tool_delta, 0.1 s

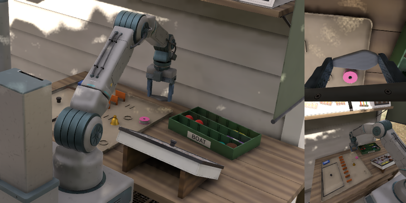R 87 802 1842, 0 100 0, 90 0 -43, 78. Base. Camera 895, 3 41 91, 100 -7 0

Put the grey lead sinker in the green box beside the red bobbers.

R471564502501500516490
